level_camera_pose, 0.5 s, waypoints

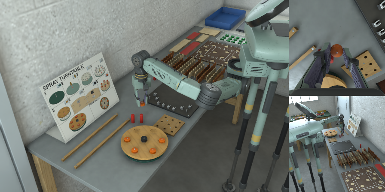R -20 895 1269, 1 100 1, 96 -1 29, 28. Base. Camera 992, 0 56 83, 100 1 0
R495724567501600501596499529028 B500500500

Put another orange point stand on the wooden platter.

R491724537500600500596499529000
